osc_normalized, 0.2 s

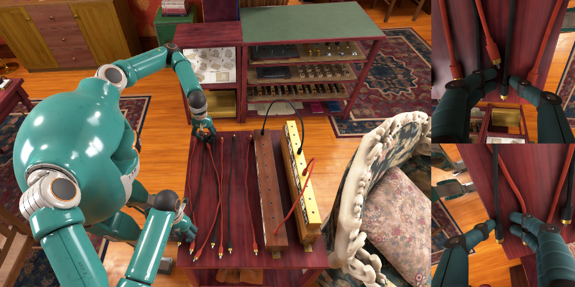R 326 -207 17, 5 -2 -100, 96 -26 5, 22, tips 0 -21 146, 12 18 147, -12 18 147. L 378 243 17, 4 2 -100, -100 2 -4, 19, tips 0 19 145, 12 -18 146, -12 -18 147. Base. Camera 500 -535 888, -6 65 -76, 100 2 -6

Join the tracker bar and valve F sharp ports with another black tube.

[-0.010, 0.003, -0.001, -0.002, 0.001, 0.060, 0.71, 0.000, 0.008, -0.002, 0.000, 0.000, 0.000, 0.000, 0.000, 0.000, -0.001, -0.001, 0.005, 0.000, 0.005, -0.065, 0.68, 0.000, 0.000, 0.000, 0.000, 0.000, 0.000, 0.000, 0.000, 0.000, 0.000, 0.000, 0.000]
